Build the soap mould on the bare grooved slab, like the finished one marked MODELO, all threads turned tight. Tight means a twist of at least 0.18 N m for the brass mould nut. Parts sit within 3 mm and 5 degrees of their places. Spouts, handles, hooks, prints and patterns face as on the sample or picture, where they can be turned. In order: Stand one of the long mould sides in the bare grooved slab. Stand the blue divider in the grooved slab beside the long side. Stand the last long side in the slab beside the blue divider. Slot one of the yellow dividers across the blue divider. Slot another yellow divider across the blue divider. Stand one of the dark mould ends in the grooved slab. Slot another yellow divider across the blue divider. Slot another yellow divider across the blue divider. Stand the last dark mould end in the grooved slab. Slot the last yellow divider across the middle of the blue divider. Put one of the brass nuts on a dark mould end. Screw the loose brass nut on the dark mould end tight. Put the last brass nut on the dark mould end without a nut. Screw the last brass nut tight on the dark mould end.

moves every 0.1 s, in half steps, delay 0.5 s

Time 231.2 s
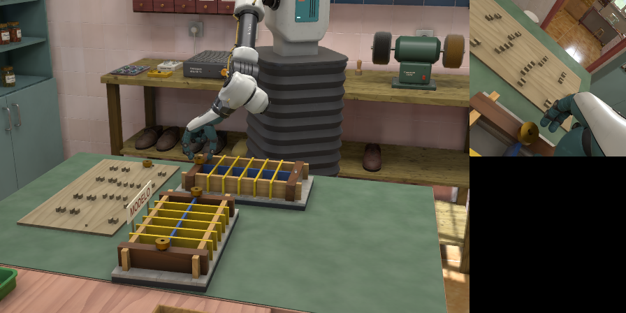C519 R479637641500600501402500518037t515520624i524573626m506573626r490540566l479539560e510596717

R501496496500460500500
R501496496499462499500
R501496499499462499500
R501496499500460500500
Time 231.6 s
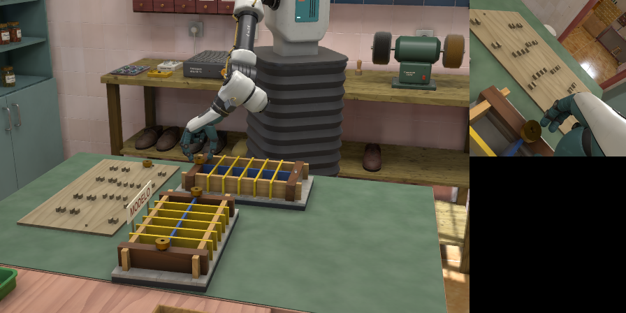C519 R478637640499600500400499497037t515520624i524573626m506573626r490540566l479539560e508599721

R501496496500460500500
R503496494499462499500
R503498497499462499500i499498499
R501496496500460500500
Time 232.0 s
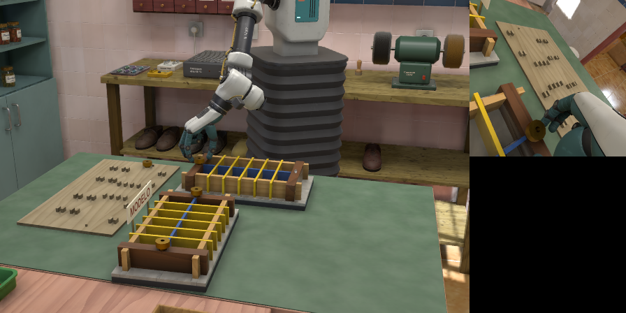C519 R478637639500600500405500469037t515520624i524573626m506573626r490540566l479539560e504602727

R501496496500460500500
R501496496500462500500
R501496499500462500500i500497500
R501496496499460499500
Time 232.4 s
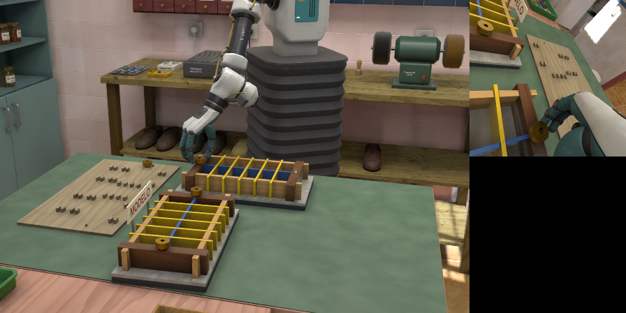C519 R478637638500600500418500443038t515520624i524574626m506573626r490540566l479539560e499604732

R500496497499460499500
R500496497499464499500i501500500
R500496497500466500500i500501500
R501496496500474500500
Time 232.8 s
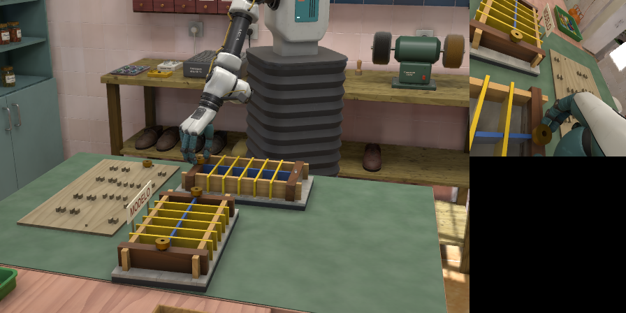C519 R478637637500600501437500423038t515520624i523574625m506573626r490540566l479539560e493604735

R503496497500482500500i500501500
hold
hold
R501496501497500500500
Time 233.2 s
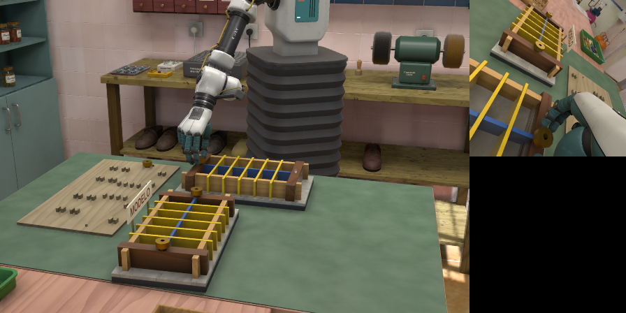C519 R478637636500600500461500408037t515520624i523571625m506573626r490540566l479539560e486602738

hold
R500496503500500500500
hold
hold
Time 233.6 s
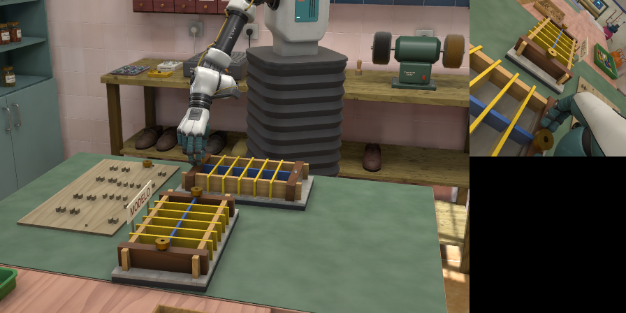C519 R478637635500600500474501403037t515521624i524573625m506573626r490540566l479539560e483601738

Rt500504500i500496500m500494499
hold
Rt500504500i500496500m500494500
Rt500504500i500495500m500495500
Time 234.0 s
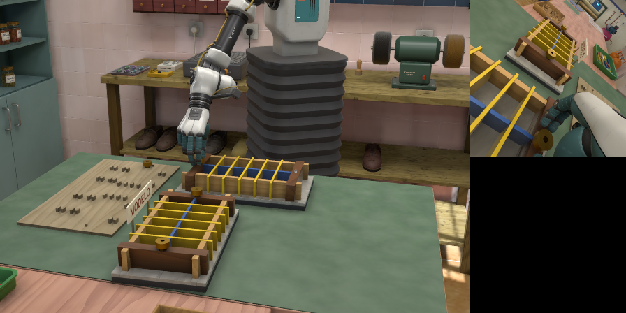C519 R478637635500600500475500403037t515521624i524573625m506573626r490540566l479539560e482601739

Rm500496500
Rt500503500i500495500m500495500
Rt500504500i500501500m500500499
Ri500501500m500501500
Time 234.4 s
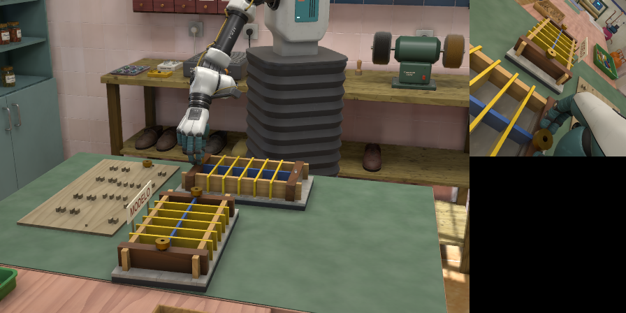C519 R478637635500600500474500403030t515524624i524569625m506568625r490540566l479539560e482601738

Rt500507499i499495499m500496499
Rt502520493i498486496m500487495r500500497l501501498
Rt504532486i497480493m499480491
Rt504535484i497479493m499480491r500500497l501500497
Rt504536484i497479493r500500497l501500497
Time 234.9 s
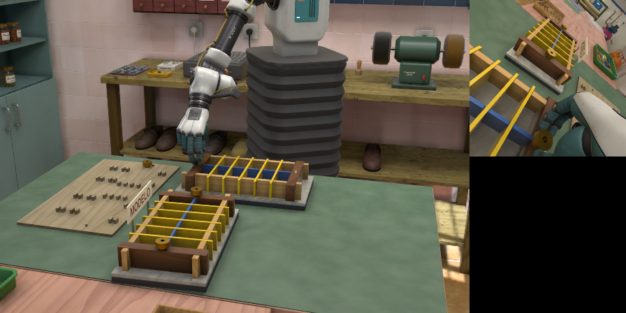C519 R478637635500600500474500403024t515527624i524566626m506565626r490540566l479539560e482601738

Rr500500497
Rt503529488i497483494m500485493r500500497l500500498
Rt502525491i497485495m500487495r500500497l500500498
Rl500500498
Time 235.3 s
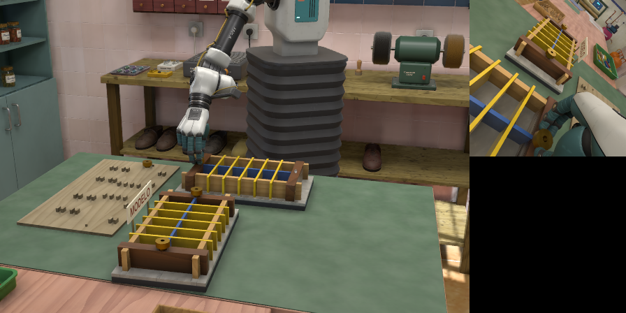C519 R478637635500600500474500403019t515530624i524565625m506563625r490540564l479540558e482601738

R504496501500502500500t503531487i497482494m499484493r500501497l500501498
R504496501500512500500t504534485i497480493m499482492l500501498
R503496503500524500500t504536483i497479492m499482491
R503496503500530500500r499501499l500501499
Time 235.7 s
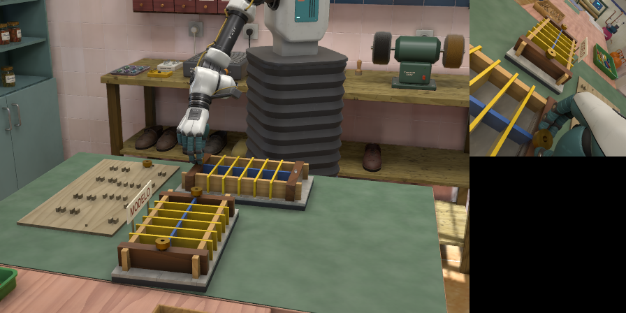C519 R478637635500600500474500403019t515530624i524565626m506563625r490540560l479539555e482601739

R503496503500532500500l500501499
R503496503500532500500
R503496503500532500500t508535484m498481491r500502499l500501499
R501496501501532501500
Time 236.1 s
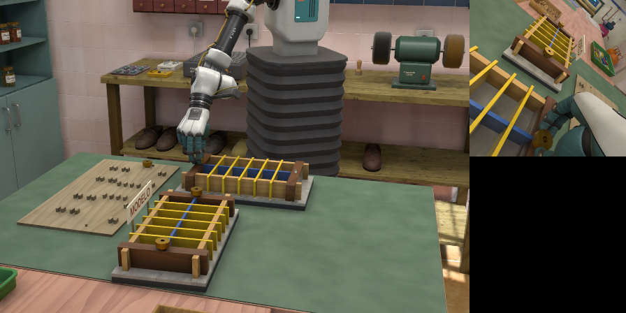C519 R478637635500600500469500405019t515530624i524565626m507563625r490541557l479540552e483601738

R501496501501532501500
R501496501500532500500t512535484
R501496501500532500500
R501496504500532500500t515535484i497482493
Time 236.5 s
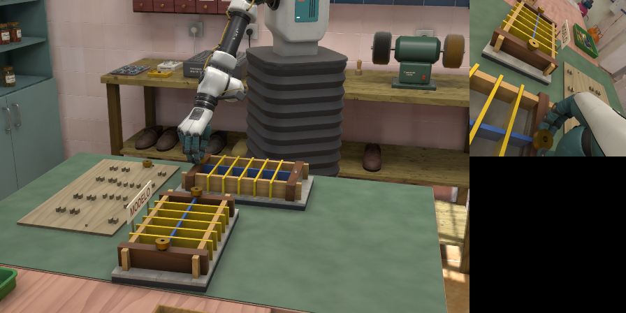C519 R478637635500600499449500414018t511531623i524564625m507563625r490541557l478541551e489603736

R503496503500530500500
R503496503501524501500t518535484m499480490
R504494501500516500500i496481492m500484492
R506494500500512500500
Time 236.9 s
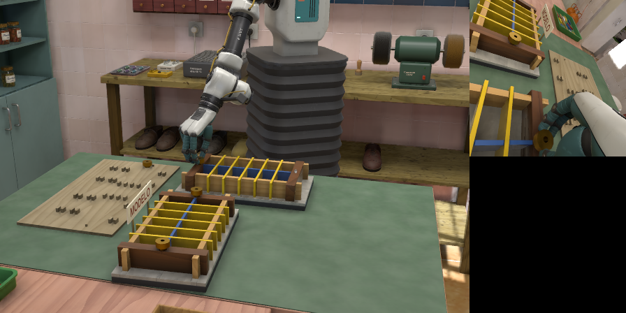C519 R478637635500600500431500428017t508531623i524563625m506563625r490543556l478542551e495603733

R504494499500512500500t518534483i495479491m500486493
R504494499500512500500
R507494496499512499500
R507494493499518499500t515532484i497476491m500495498
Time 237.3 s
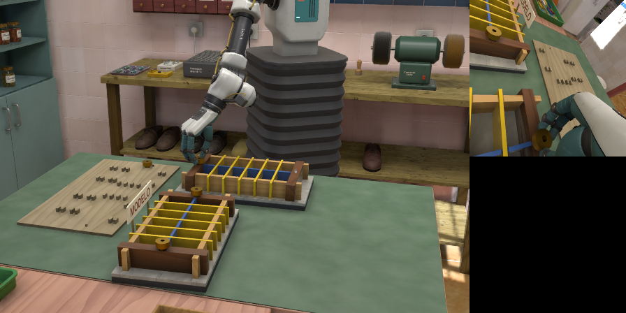C519 R478637635500600500419500442014t508532623i525564625m505559624r490543556l478542551e499603730

R507494493500526500500i497473489m501506504
R506494494500530500500t513528487i498475491m500499500
R506494494499532499500
R507492490497530500500t509522489i500476491m500491496
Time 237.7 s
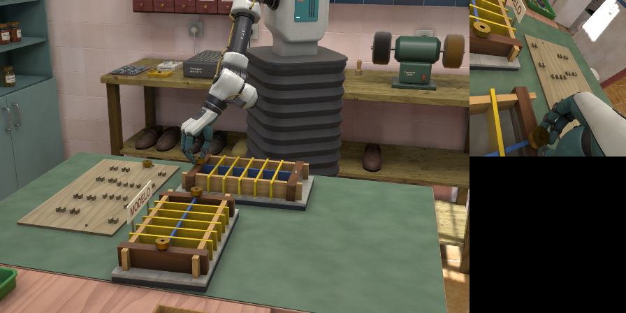C519 R477637636500600500414500449008t512535622i523566625m505549619r490543556l478542551e501603729

R509492492497530500500t500517491i498484494m500492497
R507494493500530500500t500517491i498483493
R506496497500530500500t496489507i503499501m500506507r500497510l501497509
R506496497499530499500i501498501
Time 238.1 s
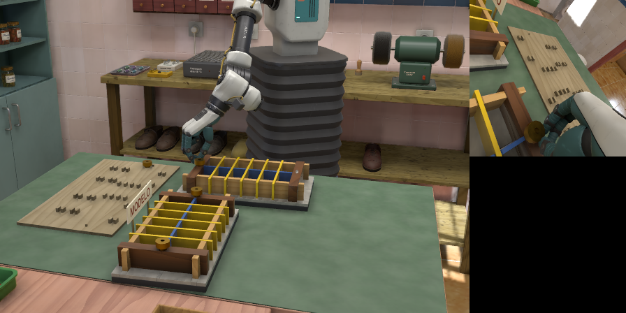C519 R477637637500600501406500466000t518547618i521557623m505550620r490543556l478542551e504601725

R503496497499532499500t496491506i499497501
R501496499500530500500t497496503i499499500
R503496500500530500500t500509496i498492496m500497498r500500499l500500499
R501498501500530500500t502522488i497486493m499491494r500500497l501500497
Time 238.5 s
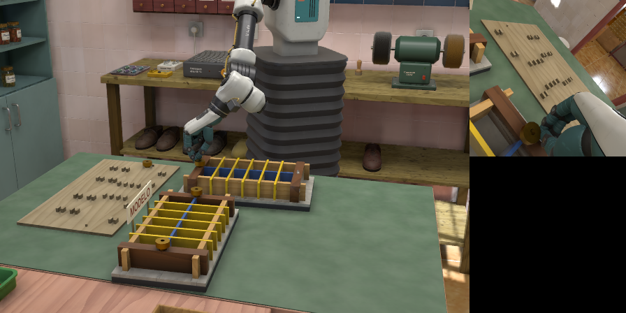C519 R478637635499600500401500488000t519551618i524557624m506543618r490543556l478542551e508598720

R500496500500532500500t503529481i496481491m499487491
R501496501500532500500t503527483i496483492r500500497l501501497
R501494501500530500500i496482492m499490494r500500497
R501496504500530500500l500500498
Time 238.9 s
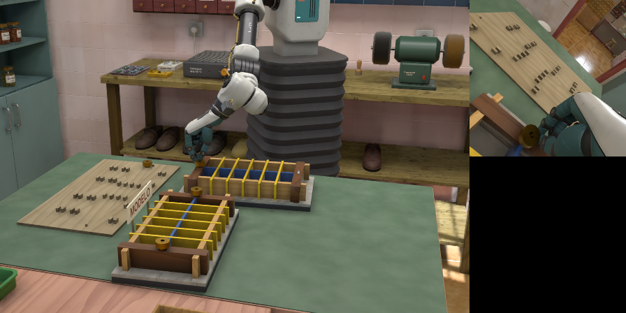C519 R478637635500600500401500510000t517546623i524557626m506547623r490540566l479539559e511593714

R500496503500530500500r500500497l500500498
R504494499499518499500t501510493i493490495l500500498
R506494500t501508495r500501497l500501498
Rl500501498
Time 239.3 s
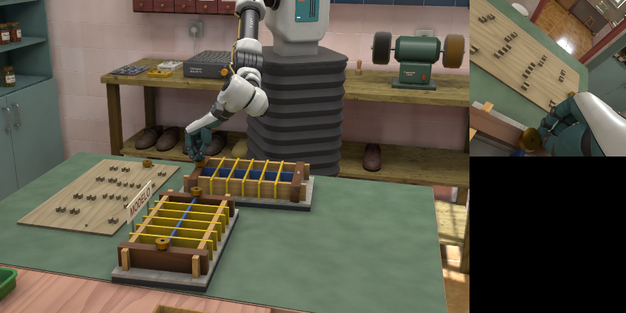C519 R478637635500600500406500533000t516552620i524556625m505540619r490540562l479539556e514586708

Ri496489495r500501498l500501498
Rt503504498i497491496m500499500r500501498l500501498
R501496504500500500500t502500501i499494496m499501501
Rt501487506i502503498m499512504r500500502l500500501
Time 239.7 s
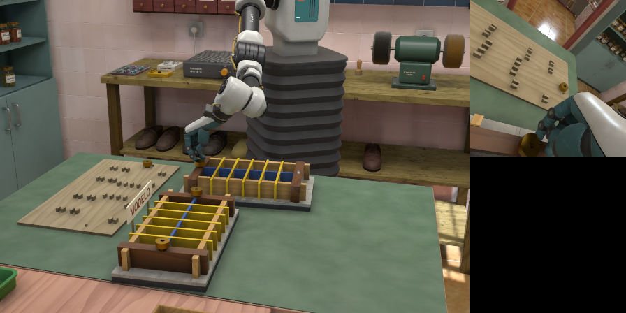C519 R478637635500600500412500548000t517565613i524548622m505537617r490540559l479540554e515578702

Rt498466511i504517501m500528506r500499504l501499503
Rt495455513i503523502m500534506r500499508l501498507
Ri503524503m498530507
Rt496460511i503519502m498524505
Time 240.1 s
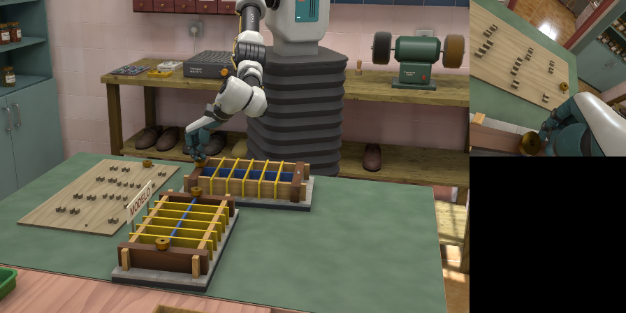C519 R478637635500600500412500548000t514565613i522549623m505537617r490541557l478541551e515579702

Rt500480501i500507500m500509501r500500502l500500502
Rt501493499i499501500m501504501r500500502l500500502
Rt501499499i498500501
Ri498499501m501500501
